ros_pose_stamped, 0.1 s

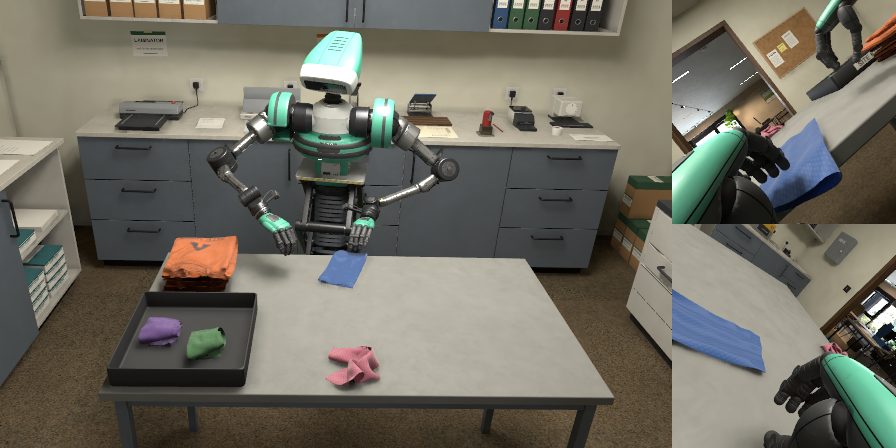R 564 -72 79, 15 24 -96, 48 83 29, 26, tips 15 26 125, 21 68 125, 4 68 125, -13 68 122, -28 70 110. L 382 144 10, 62 -10 -78, -77 12 -62, 56, tips 15 -11 124, 21 -82 126, 4 -82 126, -12 -83 122, -28 -85 110. Base. Camera 2235 295 1012, -89 -11 -44, -14 99 3
right_pose: {position: {x: 0.5640, y: -0.0716, z: 0.0788}, orientation: {x: 0.258, y: 0.955, z: 0.139, w: 0.041}}
right_gripper: {position: 0.0263}
right_thumb: {thumb_x: 0.0150, thumb_y: 0.0263, thumb_z: 0.1247}
right_index: {index_x: 0.0212, index_y: 0.0677, index_z: 0.1253}
right_middle: {middle_x: 0.0039, middle_y: 0.0676, middle_z: 0.1250}
right_ring: {ring_x: -0.0126, ring_y: 0.0679, ring_z: 0.1215}
right_little: {little_x: -0.0281, little_y: 0.0699, little_z: 0.1095}
left_pose: {position: {x: 0.3819, y: 0.1442, z: 0.0098}, orientation: {x: -0.615, y: 0.716, z: -0.252, w: 0.213}}
left_gripper: {position: 0.0561}
left_thumb: {thumb_x: 0.0148, thumb_y: -0.0113, thumb_z: 0.1244}
left_index: {index_x: 0.0208, index_y: -0.0823, index_z: 0.1256}
left_middle: {middle_x: 0.0041, middle_y: -0.0824, middle_z: 0.1255}
left_ring: {ring_x: -0.0124, ring_y: -0.0830, ring_z: 0.1220}
left_little: {little_x: -0.0276, little_y: -0.0848, little_z: 0.1096}
base: {forward: 0.0000, left: 0.0000, turn_left: 0.000}

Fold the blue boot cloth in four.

right_pose: {position: {x: 0.5642, y: -0.0716, z: 0.0785}, orientation: {x: 0.258, y: 0.955, z: 0.139, w: 0.041}}
right_gripper: {position: 0.0266}
right_thumb: {thumb_x: 0.0149, thumb_y: 0.0261, thumb_z: 0.1248}
right_middle: {middle_x: 0.0039, middle_y: 0.0682, middle_z: 0.1251}
right_ring: {ring_x: -0.0126, ring_y: 0.0686, ring_z: 0.1216}
right_little: {little_x: -0.0279, little_y: 0.0702, little_z: 0.1095}
left_pose: {position: {x: 0.3837, y: 0.1440, z: 0.0051}, orientation: {x: -0.598, y: 0.696, z: -0.304, w: 0.256}}
left_gripper: {position: 0.0565}
left_thumb: {thumb_x: 0.0150, thumb_y: -0.0117, thumb_z: 0.1243}
left_middle: {middle_x: 0.0041, middle_y: -0.0818, middle_z: 0.1256}
left_ring: {ring_x: -0.0124, ring_y: -0.0833, ring_z: 0.1220}
left_little: {little_x: -0.0275, little_y: -0.0844, little_z: 0.1097}
